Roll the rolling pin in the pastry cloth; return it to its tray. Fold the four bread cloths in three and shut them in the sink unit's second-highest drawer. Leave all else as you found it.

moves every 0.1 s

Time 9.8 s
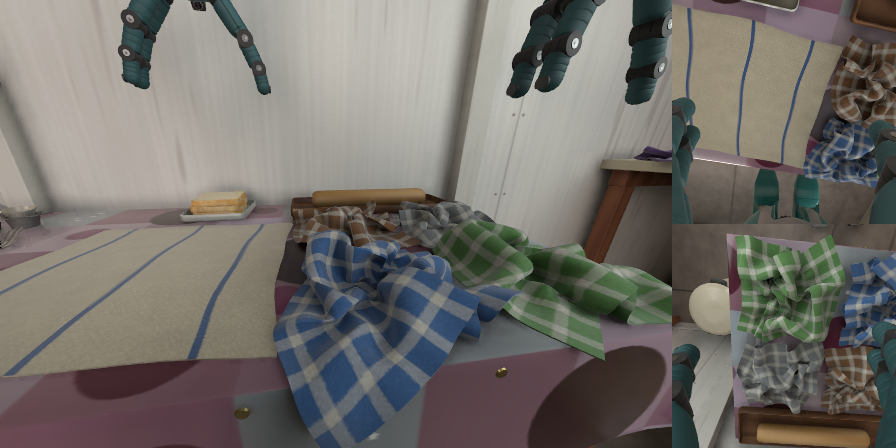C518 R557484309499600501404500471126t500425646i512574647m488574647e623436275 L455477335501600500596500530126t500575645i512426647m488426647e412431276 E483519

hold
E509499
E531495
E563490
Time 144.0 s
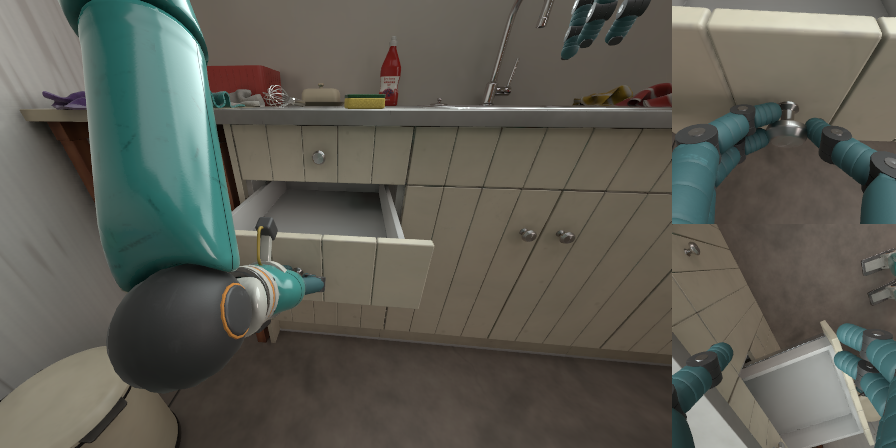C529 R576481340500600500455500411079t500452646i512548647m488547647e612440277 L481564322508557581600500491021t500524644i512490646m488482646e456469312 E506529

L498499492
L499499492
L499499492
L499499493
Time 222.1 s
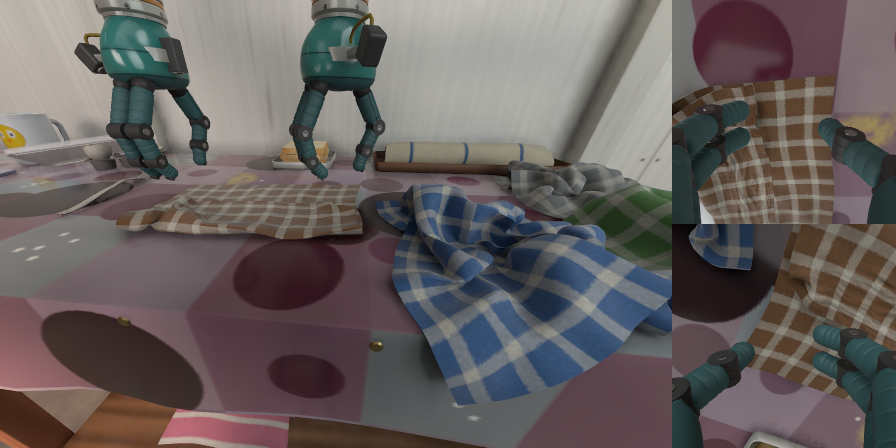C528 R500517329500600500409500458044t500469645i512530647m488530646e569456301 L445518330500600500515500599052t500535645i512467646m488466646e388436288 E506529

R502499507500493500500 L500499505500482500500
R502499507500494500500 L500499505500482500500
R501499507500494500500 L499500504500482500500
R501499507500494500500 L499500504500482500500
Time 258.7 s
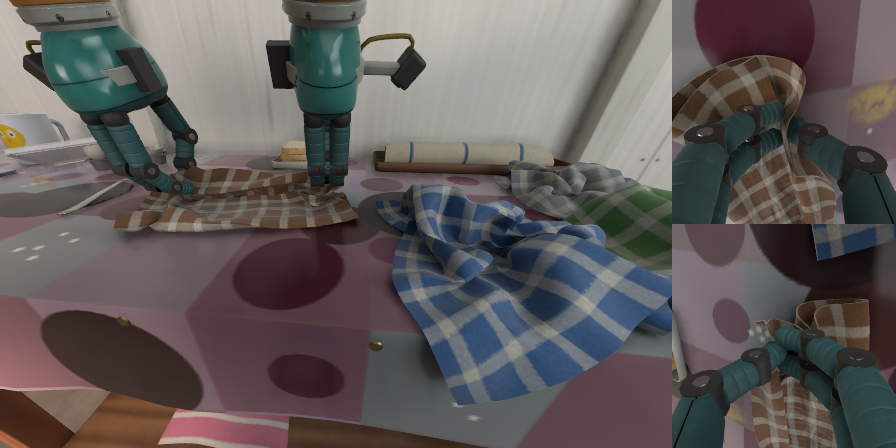C528 R496519320497591542507542410000t500493644i512502645m488502646e571453300 L449521320504595531524469592000t500508646i512493647m488493647e376464281 E506529

R501503491506500500500 L499501494506515500500
R501504490506499500500 L499501493507515499500
R501504490506499500500 L498501493507515499500
R501503492505500500500 L498501495505513499500
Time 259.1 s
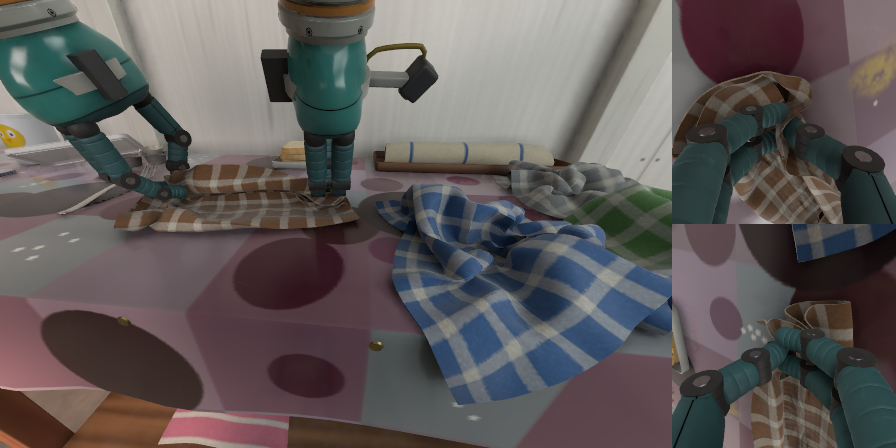C528 R496520316497586550507550414000t500494644i512502646m488502646e570454301 L448522318512591539543460581000t500505645i512495646m488494646e371460274 E506529

R501503495504500501500e497501500 L499501497504509499500t500468478i500525485e493502487
R501502496503500501500e498501500 L502502497503508499500e494519490
R500502496502500500500 L502502497503508500500e494538490
R500502496502500500500 L501500498503506500500e498556490
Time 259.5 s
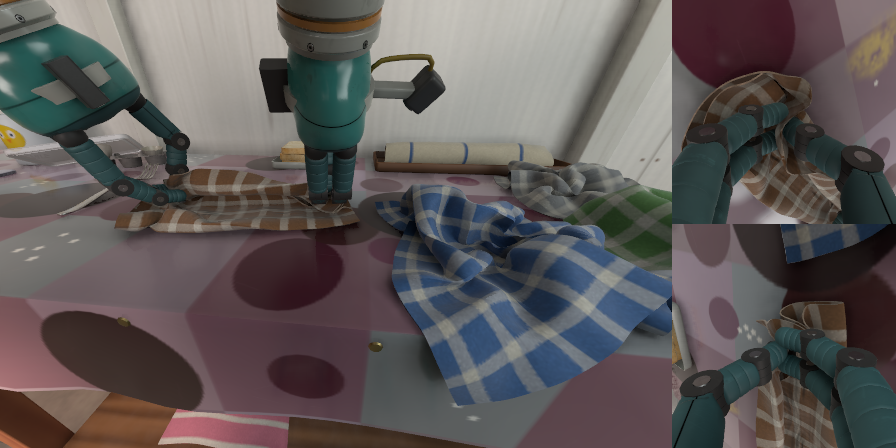C528 R496521315496584554507554416000t500494644i512502646m488502646e569454301 L449522317518589541553456573000t500505645i512495646m488494646e368468269 E506529

R500501497502500500500 L504498500504507500500e508577492
R500501497502500500500 L504497502504506500500e523593492
R500501497502500500500 L495500500502501499500e533593485
L491503498500498500500e525559486
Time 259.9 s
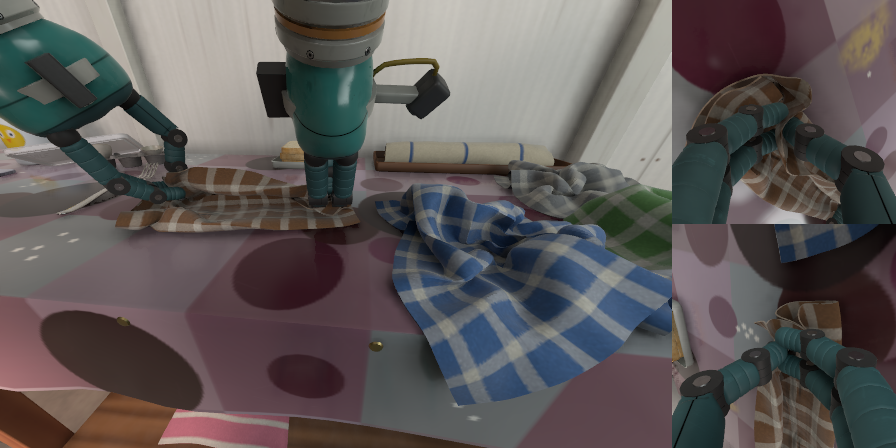C529 R497521313496582557507557418000t500494644i512502646m488502646e569455301 L448522316521588542556453568000t500505645i512495646m488494646e376504264 E506529

L495503498e511521494
Le502503500
hold
hold
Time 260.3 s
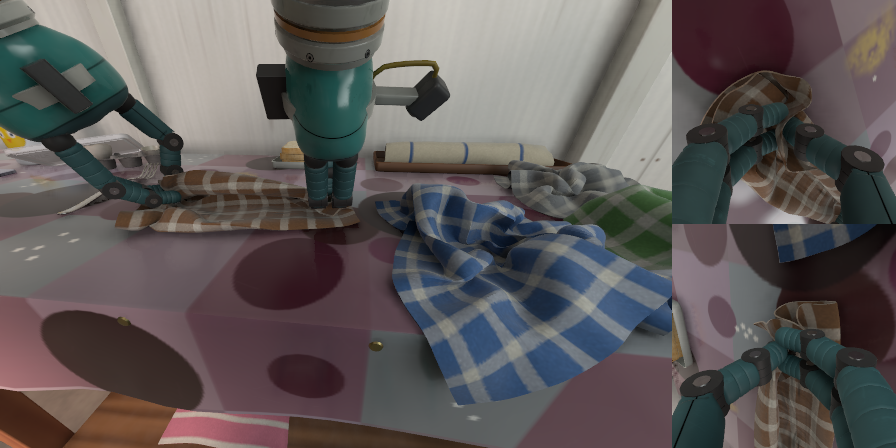C529 R496522313496582557507557418000t500494644i512502646m488502646e568455301 L448522316520588543556454569000t500505645i512495646m488494646e379510262 E506529

hold
hold
R501499501 L500499500
hold
R501500500
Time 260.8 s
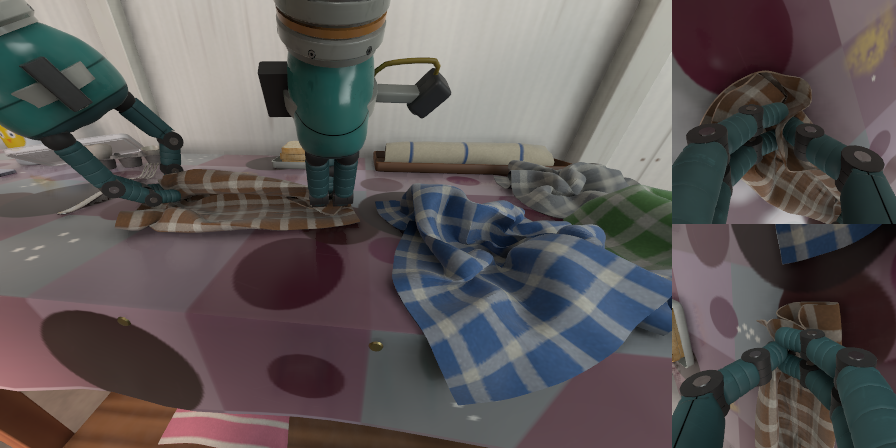C528 R497521314496582557507557418000t500494644i512502646m488502646e569455301 L448522316520588543556454569000t500505645i512495646m488494646e379510262 E506529

hold
hold
R500501502501500500500
R500501504503500500500
R501501507504500500500
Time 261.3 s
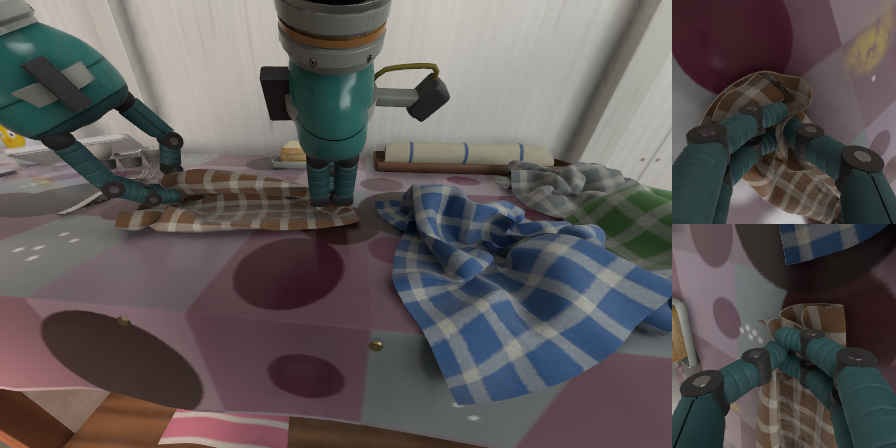C528 R497521314496581558507558419000t500494644i512502646m488502646e569455301 L448522316520588543556454569000t500505645i512495646m488494646e379510262 E506529

R501501509505500501500
R501502510506501501500
R501502510506501500500
R501502508505500500500
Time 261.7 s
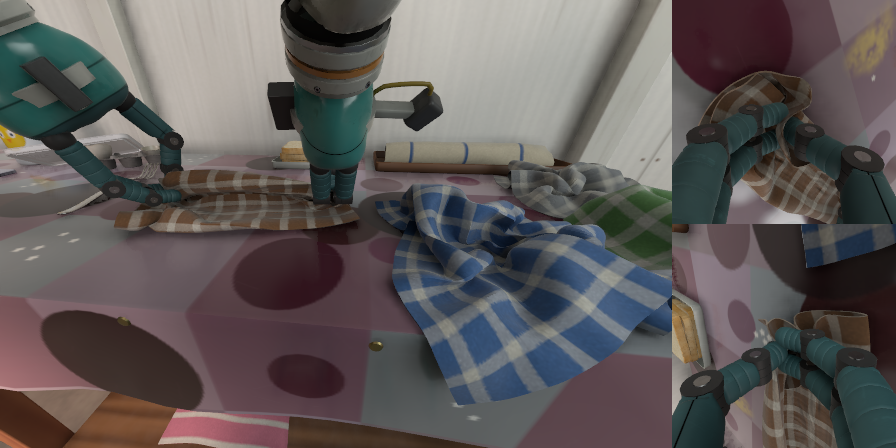C528 R497522319496576565506565424000t500494644i512502646m488502646e568456301 L448522316520588543556454569000t500505645i512495646m488494646e379510262 E506529

R501501505
R501501503501500500500
hold
hold
hold
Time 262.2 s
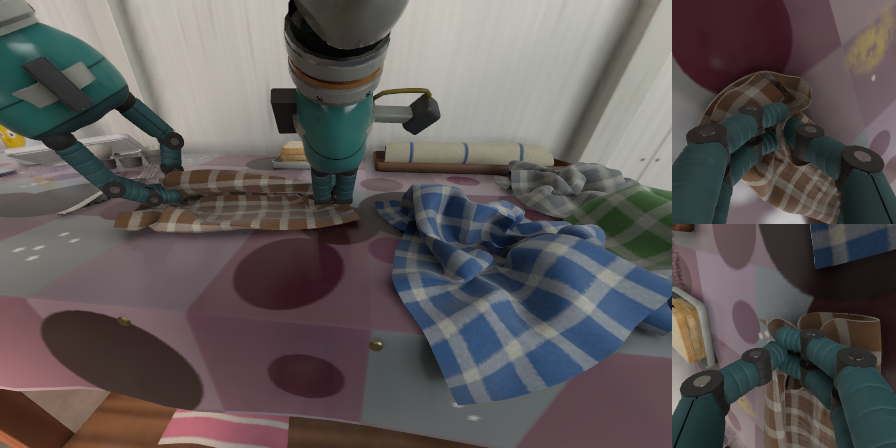C528 R497522320495574567506567426000t500494644i512502646m488502647e568457301 L448522316520588543556454569000t500505645i512495646m488494646e379510262 E506529

R501500500499500500500t500526483i500480488m500478486 L500500499499500500500t500472481i500522487m500523487
R501499500497500500500t500511493i500494495m500493494 L499500498498500500500t500488492i500508494m500509494e496491502
R501499500495501500500t500493500i500511500m500511499 L499499499497500501500t500507499i500492499m500493499e494487506
R501499500494501499500t500486501i500517501m500517500 L499499500496499502500t500515501i500486501m500487501e496486509
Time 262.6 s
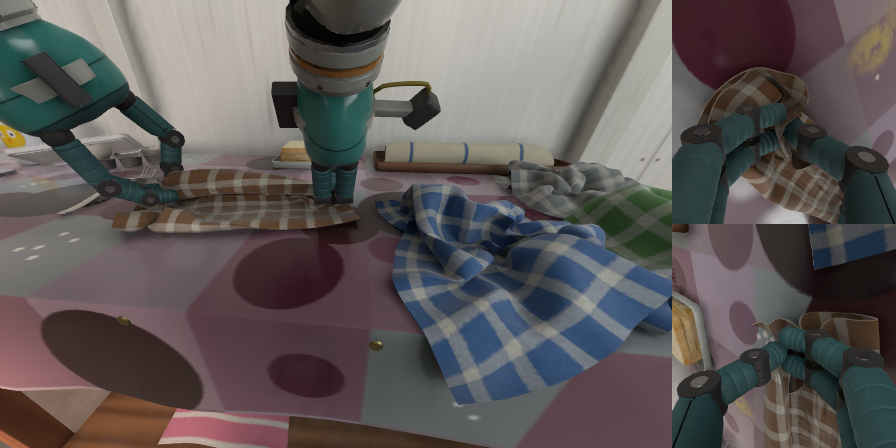C528 R497522320496578563505563423000t500491643i512507645m488507645e569456301 L448522316519590540556457570000t500508644i512492645m488492645e378507264 E506529

R501498500493500499500t500484503i500518502m500517501 L499499499495499502500t500517502i500485502m500486501e497486509
R499497500492500500500t500490502i500511501m500511501 L499499499495499502500t500511502m500490501e497486509
R499499500492500500500t500497501i500506501m500505501 L499500499495499501500t500503500i500497500m500496500e498488508
R500499500493500500500i500502500 L499499500495499501500e498488508
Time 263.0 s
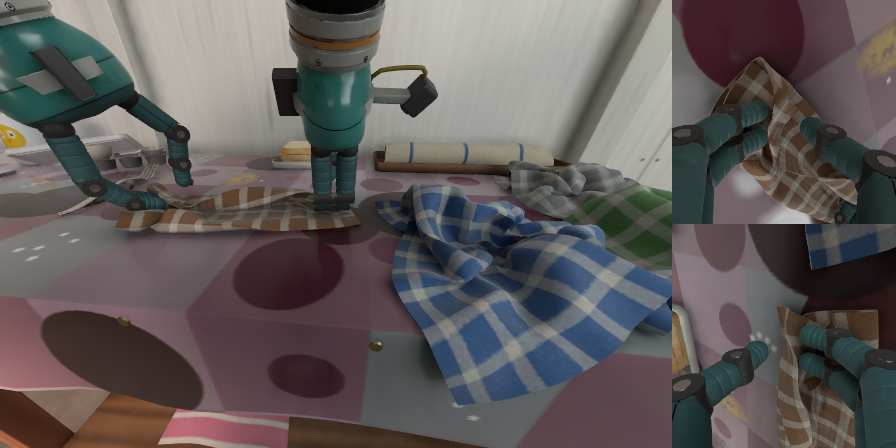C528 R497522320496584554506554416023t500479646i512520647m488519646e571455301 L447522315516593533556463574023t500521646i512480647m488480647e377501268 E506529

R500498500495500500500i500499500 L500500500496499501500m500501500e498488507
R500499500497500500500i500499500 L500500500498499501500
R500500500498500500500m500499500 Le498494502
hold
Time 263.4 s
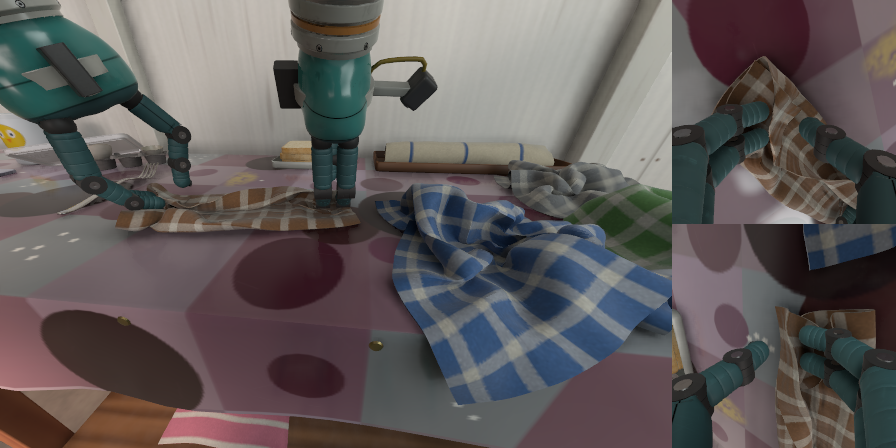C528 R497521320496587550506550414023t500480646i512519647m488520647e572454300 L447522315515594531555466576022t500520645i512481647m488481647e376497270 E506529

L500499500
hold
L500500500499500500500
R500500501498500500500 L500498500498499500500
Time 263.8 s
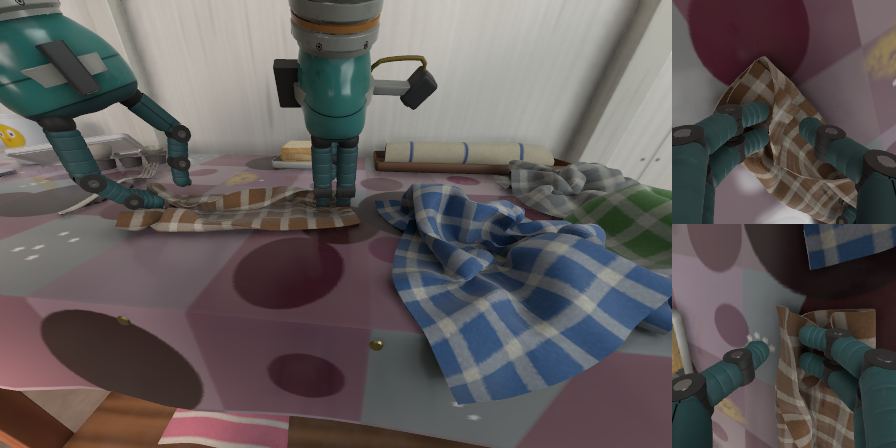C528 R497521320496587550506550414022t500480646i512519647m488519647e572454300 L447521315515594530555467576022t500520645i512481647m488481647e376497270 E506529

R500501501496500499500 L500496500496497501500e500489508
R501501502494500499500 L499493500493494502500e500480513
R501501503492500499500 L498490500491491502500e501476516
R502502503491500499500 L497489502490490502500e502476516
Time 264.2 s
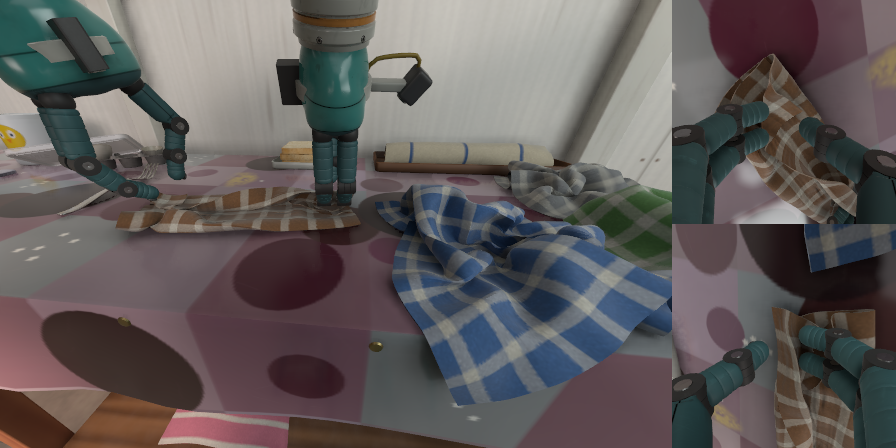C528 R498522321498592540507540409022t500480646i512519647m488519647e572454300 L446518315510597521547477585022t500520645i512481647m488481647e376490275 E506529

R502502503491500499500 L496489505490490502500e503476515
R502501502492500500500 L494488508491489502500e503477513
R501501501494500500500 L493487512493488502500e502477511
R501501501495499500500 L492486514494488502500e502478509
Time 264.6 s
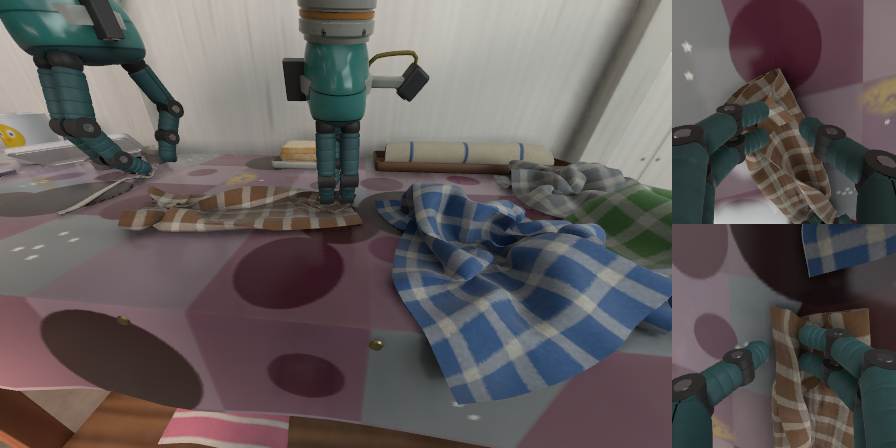C528 R498522321498595530507530405022t500480646i512519647m488519647e573454300 L443512319505599510532489594022t500520645i512481647m488481647e377479281 E506529

R500501502495500500500 L491487515494487502500e504479509
R501502502495500500500 L491487515494487502500e505480509
R501502501495500499500 L492488514494488501500e505482508
R501501501496500499500 L494490511495491501500e502485505
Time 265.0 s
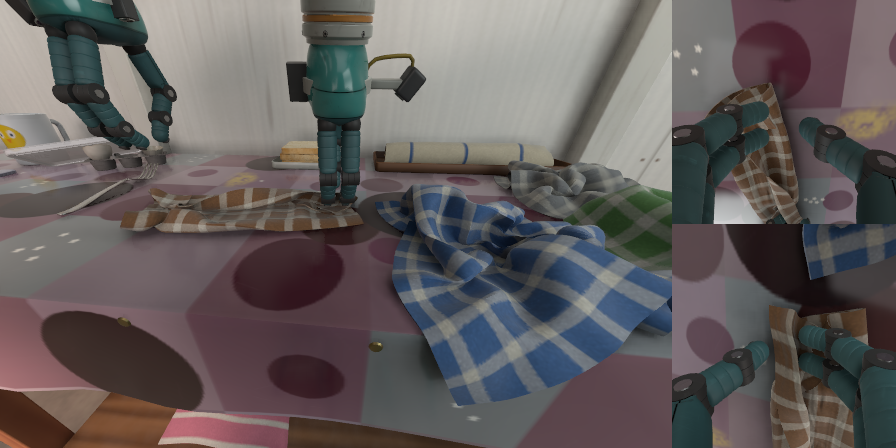C528 R499523321499597523507523403022t500480646i512519647m488519647e573455300 L440507325501600501514499599022t500520645i512481647m488481647e379471284 E506529

R500501500497500500500 L495494508497494501500e503490504
Rm500501500 L497497504499497501500
L500499501
R500501500
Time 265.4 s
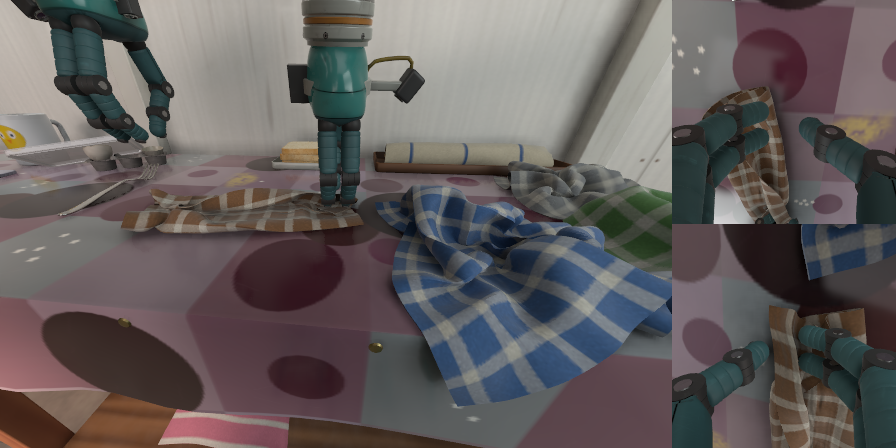C528 R499523321498598521508521402022t500480646i512519647m488519646e573456300 L439506326500600499510501599022t500520645i512481647m488481647e380468286 E506529

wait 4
L500500501
Rm500501501
hold
hold
Rt500506500i500495500m500495500
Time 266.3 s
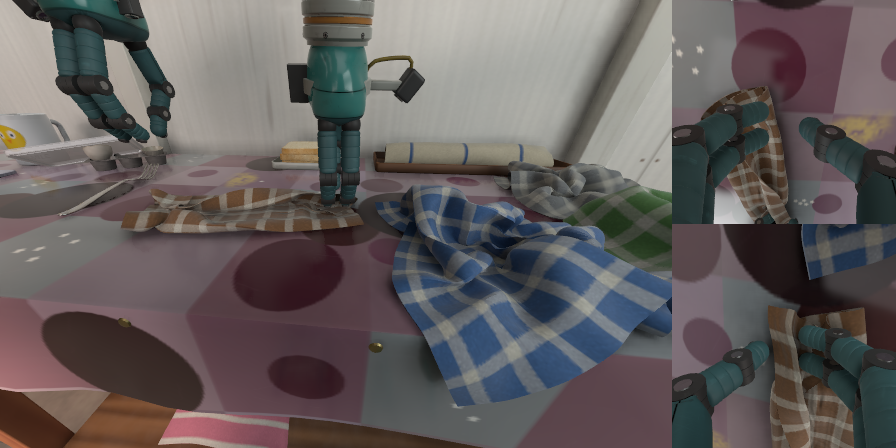C528 R498523321498598521507521402022t500480646i512519647m488519647e573456300 L439506326500600500510500599022t500520645i512481647m488481647e380469286 E506529

hold
Rt500506500i500495500m500494500
Rt500506500i500495500m500495500
Rt500506500i500495500m500495500
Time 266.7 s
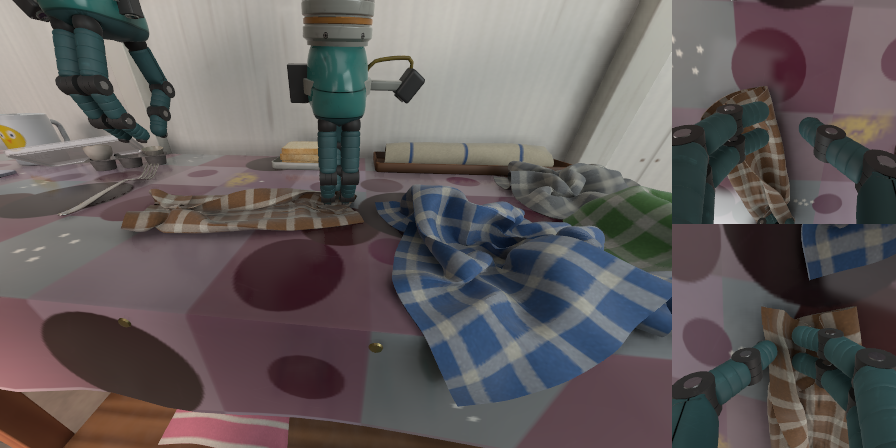C528 R499523321498598521508521402009t500487646i512514647m488513647e573456300 L439506326500600500510500599022t500520645i512481647m488481647e380469286 E506529

Rt500506500i500495500m500494500
Rt500506500i500495500m500494500
Rt500506500i500495500m500494500
Rt500506500i500495500m500494500
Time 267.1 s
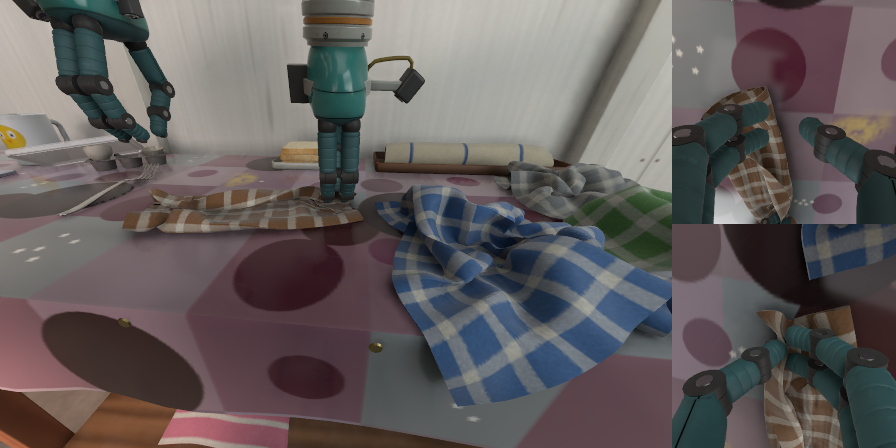C528 R499523321498598521508521402000t500492646i512509647m488508647e573456300 L439506326500600500510500599022t500520645i512481647m488481647e380469286 E506529

Rt500506499i500494500m500493499
Rt500503498i500493499m500492498
Rt500507497i500496498m500494497
Rt500521489i500487493m500484492
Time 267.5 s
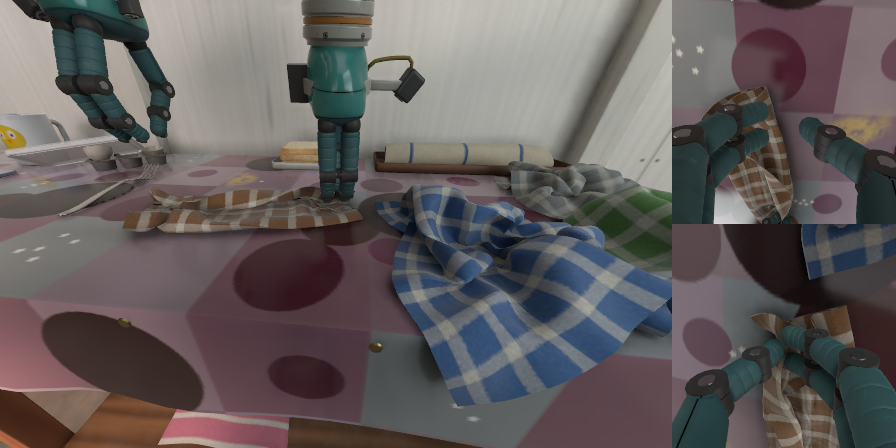C528 R499523321498598521508521402000t500492647i512506648m488506648e573456300 L439506326500600500510500599022t500520645i512481647m488481647e380469286 E506529

Rt500532480i500478487m500476486
Rt500537474i500472484m500470482
Ri500473484
hold
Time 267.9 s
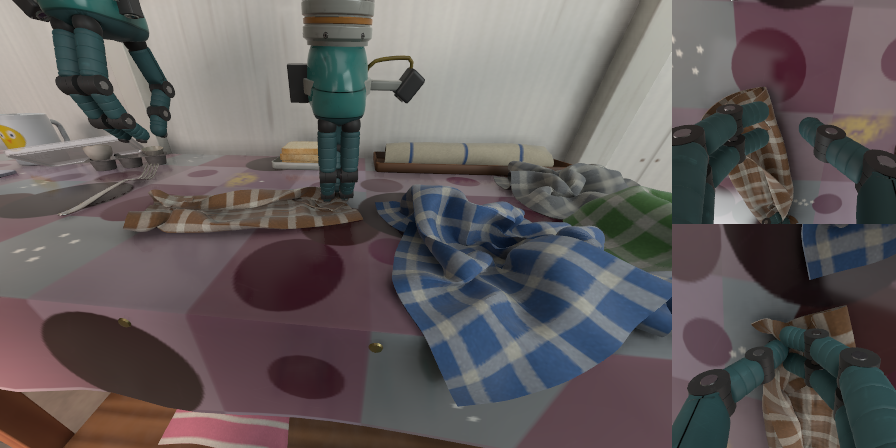C528 R499523321498598521508521402000t500495646i512505647m488506648e573456300 L439506326500600500510500599022t500520645i512481647m488481647e380469286 E506529

hold
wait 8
R500494503499501500500
R499487507498501500500
R499479512497502500500
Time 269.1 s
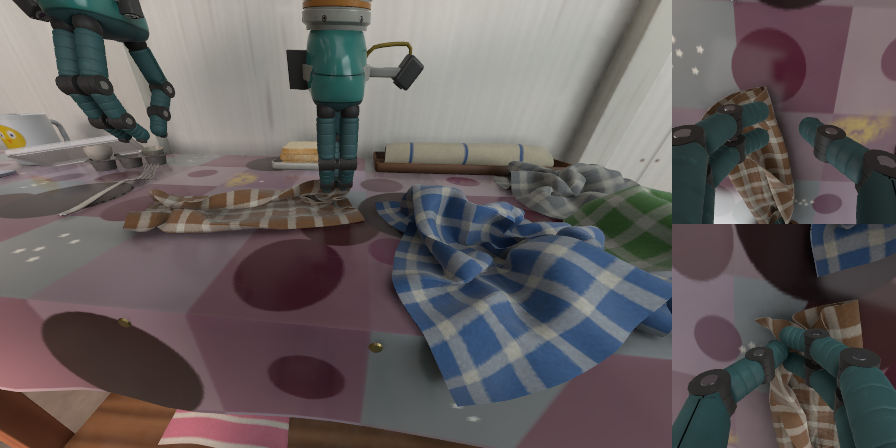C528 R498519323498598519506519402000t500495646i512505647m488506648e573454300 L439506326500600500510500599022t500520645i512481647m488481647e380469286 E506529

R499473514496503499500
R497469514497503500500
R495468512498503500500
R493467510500504500500
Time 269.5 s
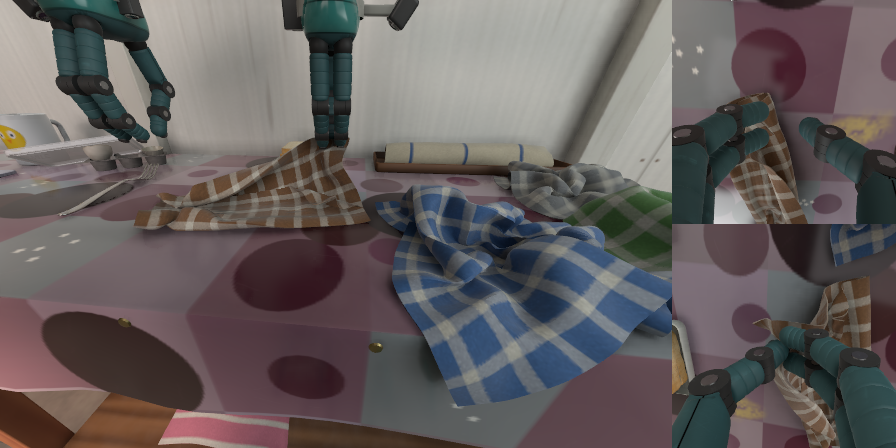C528 R497506329499599515501515401000t500495646i512505647m488506648e570449300 L439506326500600500510500599022t500520645i512481647m488481647e380469286 E506529

R492467509501505499500e488481498
R492466508501505499500e487480498
R492466508501504500500e487482497
R492467508501504500500e487481496 L500500500
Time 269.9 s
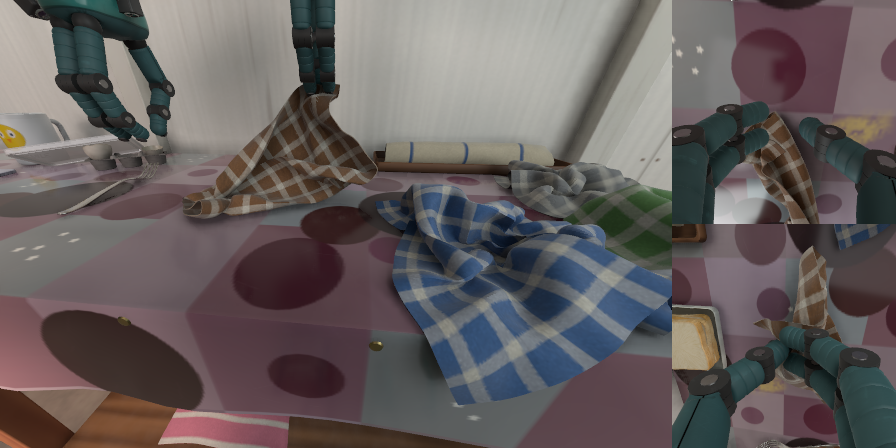C528 R494492332501599516496516401000t500495646i512505647m488506648e564440299 L439506326500600500510500599022t500520645i512481647m488481647e380468286 E506529

R493469508501504500500
R494475506502504500500
R496484504
R499491503
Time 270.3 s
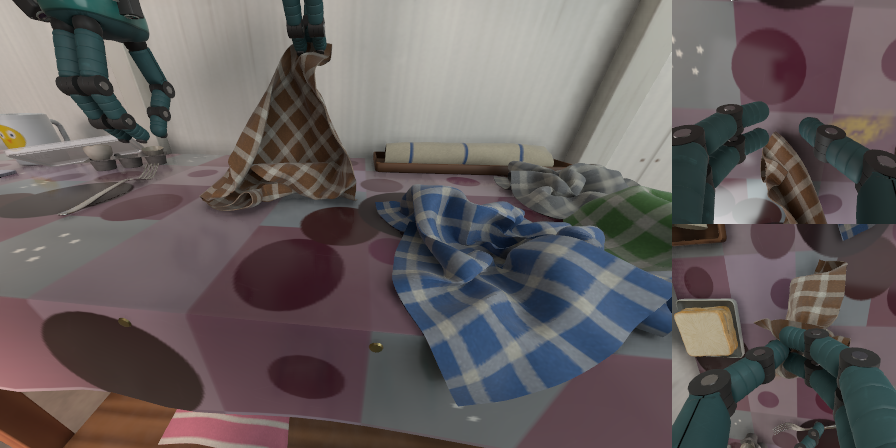C528 R491481335501598517490518402000t500495646i512505647m488506648e560435298 L439506326500600500510500599022t500520645i512481647m488481647e380469286 E506529

R500498501
hold
hold
R500500500
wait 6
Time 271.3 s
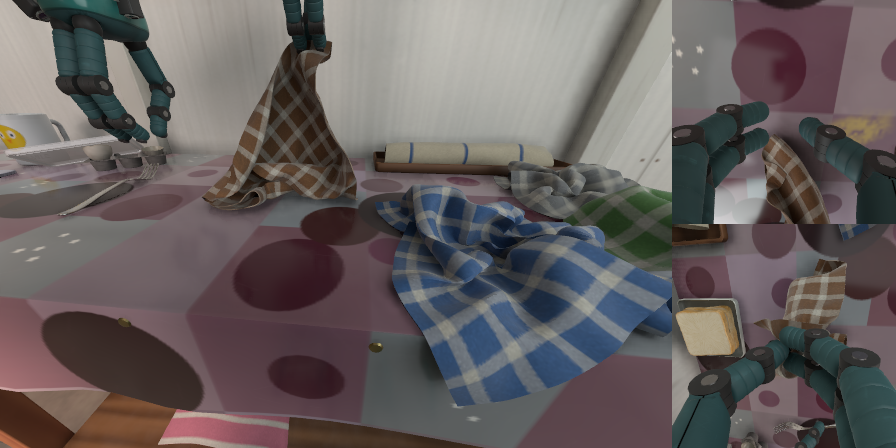C528 R491481335501598518491518402000t500495646i512505647m488506648e559435298 L439506326500600500510500599022t500520645i512481647m488481647e380469286 E506529

R499492500
R497482500501501500500
R495470500
R495461500502500499500
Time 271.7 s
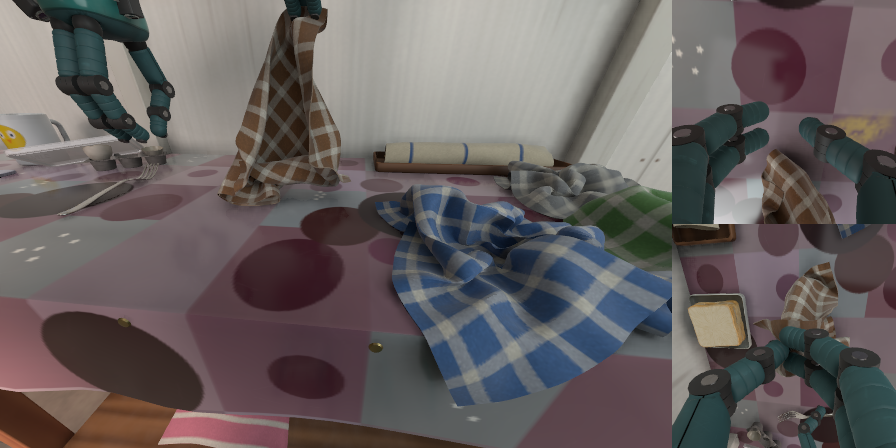C528 R490471335502598519490519402000t500495646i512505647m488506648e557431296 L439506326500600500510500599022t500520645i512481647m488481647e380469286 E506529

R495456499503500499500
R494454499e484476488
R494455500502500500500e482476487
R494455500503500499500e480478486
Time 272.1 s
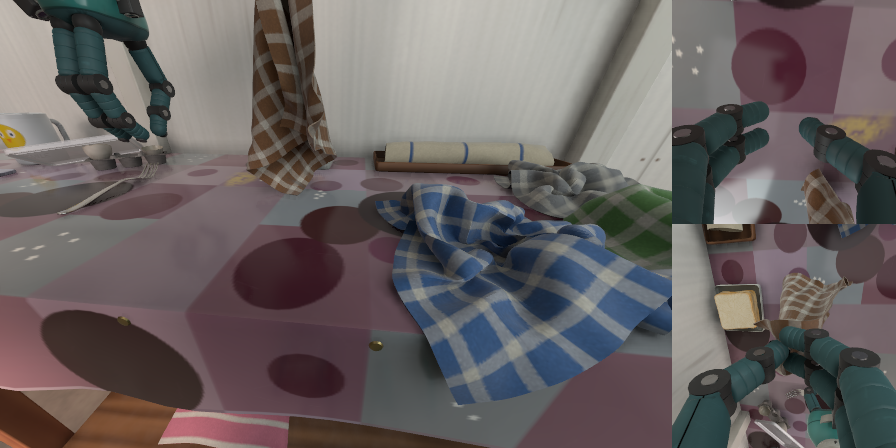C528 R487451334502597522490522403000t500495646i512505647m488506648e550421292 L439506326500600500510500599022t500520645i512481647m488481647e380468286 E506529

R494455499503500499500e478479485
R494458499e477481484
R495467500502500500500
R497478500
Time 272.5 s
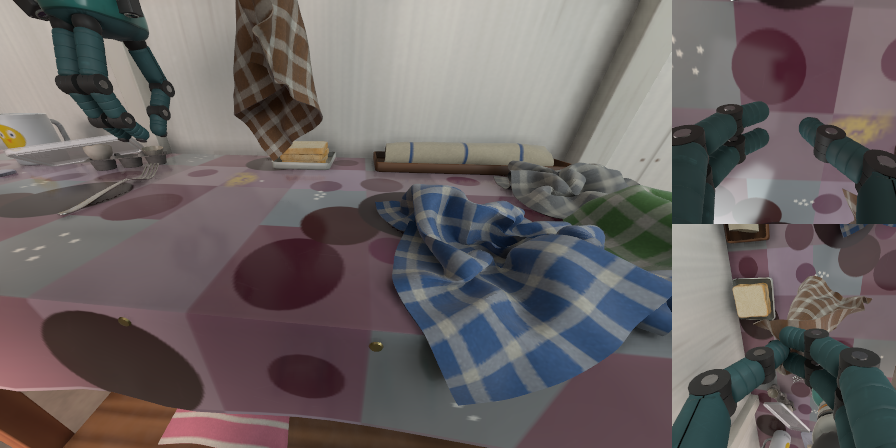C528 R485435334503597525490525404000t500495646i512505647m488506648e541413285 L439506326500600500510500599022t500520645i512481647m488481647e380468286 E506529

R499489500
hold
hold
hold
